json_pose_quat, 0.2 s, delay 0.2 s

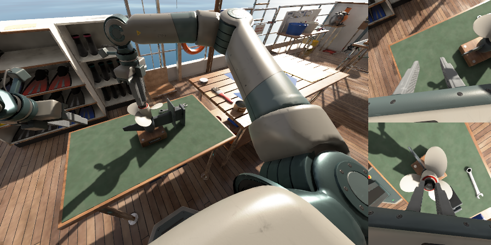R 611 -96 260, 0 0 -100, 70 -71 0, 26. L 613 168 251, 50 -17 -85, -32 -95 0, 54. Base. Camera 125 -39 600, 59 -34 -73, -50 -87 0
{"right": {"position": [0.611, -0.096, 0.260], "rotation": [0.001, -0.925, -0.380, 0.000], "gripper": 0.026}, "left": {"position": [0.613, 0.168, 0.251], "rotation": [0.047, 0.948, -0.156, 0.273], "gripper": 0.054}, "base": [0.000, 0.000, 0.000]}

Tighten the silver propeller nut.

{"right": {"position": [0.610, -0.095, 0.260], "rotation": [0.003, -0.643, -0.766, -0.003]}}
